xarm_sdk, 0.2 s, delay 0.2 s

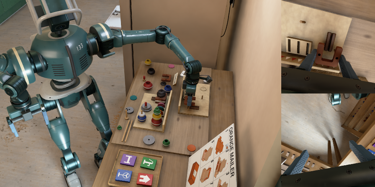R 392 -278 261, 0 0 -100, 0 100 0, 110. L 462 492 84, 0 0 -100, 71 -70 0, 59. Base. Camera 1287 -308 1088, -65 39 -65, 53 85 -2
right.set_servo_cartesian([392.0, -277.7, 261.3, 180.0, 0.0, -180.0])
right.set_gripper_position(850)
left.set_servo_cartesian([462.0, 492.3, 83.5, -179.9, -0.2, 45.2])
left.set_gripper_position(456)
base.move(0.0, 0.0, 0.0)

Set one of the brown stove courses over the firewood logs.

right.set_servo_cartesian([391.8, -277.7, 261.4, 180.0, 0.0, -180.0])
left.set_servo_cartesian([462.1, 493.5, 76.7, -180.0, -0.2, 45.1])
left.set_gripper_position(419)
base.move(0.0, -0.1, 0.0)
